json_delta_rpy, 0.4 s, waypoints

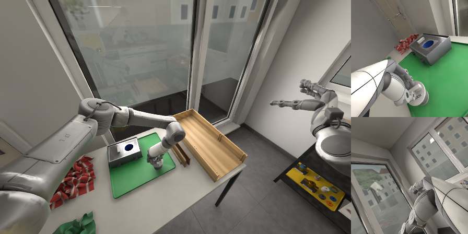R 525 -396 513, 94 29 -17, 34 -87 37, 104, tips 9 -10 133, 25 112 135, 7 113 135, -11 113 131. L 537 104 81, 0 1 -100, 32 -95 0, 13, tips 16 -35 134, 26 -63 135, 7 -66 135, -11 -44 71. Base. Camera 141 -2 722, 77 0 -64, 0 -100 0

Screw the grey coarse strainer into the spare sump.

{"right": {"position": {"x": 0.0, "y": -1.0, "z": 0.3}, "rotation": {"roll": -0.1, "pitch": -0.1, "yaw": 0.0}}, "left": {"position": {"x": 0.0, "y": 0.0, "z": -6.0}, "rotation": {"roll": -0.1, "pitch": -0.1, "yaw": 0.0}, "grip": 0.09, "thumb": {"thumb_x": 0.6, "thumb_y": -4.4, "thumb_z": -1.3}, "index": {"index_x": -0.1, "index_y": 2.5, "index_z": 0.1}, "middle": {"middle_x": 0.0, "middle_y": 6.5, "middle_z": 0.0}, "ring": {"ring_x": 0.0, "ring_y": 0.0, "ring_z": 0.1}}, "base": {"forward": -0.1, "left": -0.1, "turn_left": 0.0}}
